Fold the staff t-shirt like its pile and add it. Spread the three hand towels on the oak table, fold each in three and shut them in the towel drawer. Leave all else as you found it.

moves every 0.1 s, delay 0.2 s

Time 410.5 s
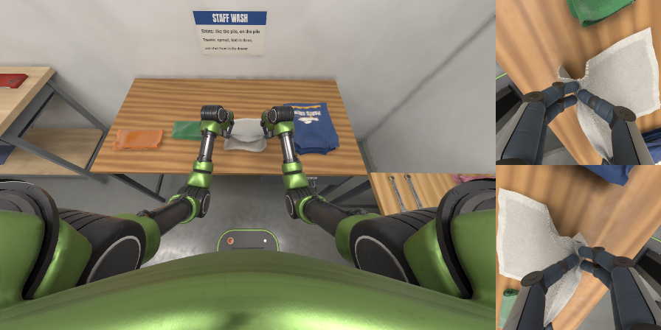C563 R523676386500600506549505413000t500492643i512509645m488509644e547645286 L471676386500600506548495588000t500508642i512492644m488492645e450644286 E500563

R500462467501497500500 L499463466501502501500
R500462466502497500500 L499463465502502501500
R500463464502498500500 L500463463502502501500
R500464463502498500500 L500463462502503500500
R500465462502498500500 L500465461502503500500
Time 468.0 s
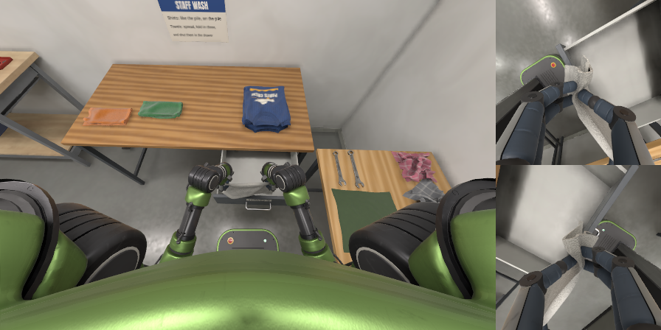C563 R521676318500600506559505419003t500490643i512509645m488510645e562651227 L473676317500600505556495583001t500508642i512490645m488490645e435651224 E500563

B480484494
B489491496
hold
hold
hold
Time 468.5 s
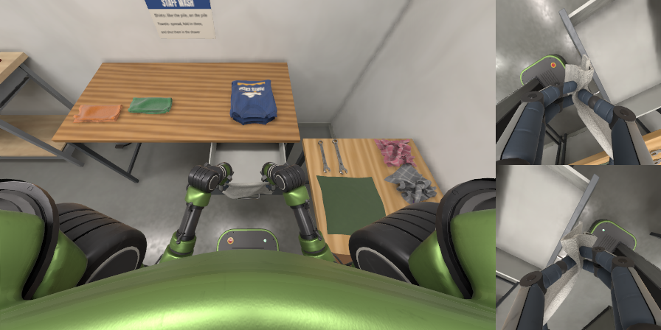C563 R521676318500600506559505419002t500490643i512509645m488510645e562651227 L473676318500600506556495583001t500508642i512490645m488490645e435651224 E500563

hold
hold
hold
R501499498 L501499498
hold
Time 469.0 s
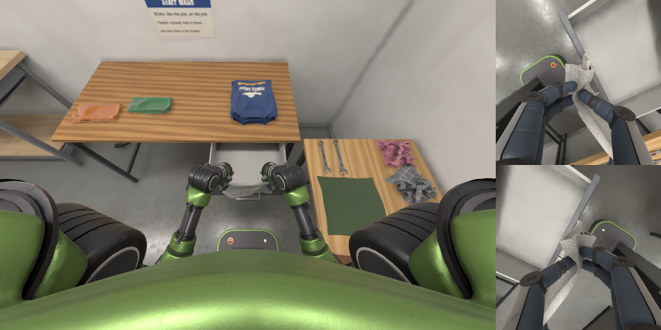C563 R522677318500600505559504419002t500490643i512509645m488510645e563651225 L474677317500600505556495583001t500508642i512490645m488490645e436651223 E500563

hold
hold
R500500500
hold
hold
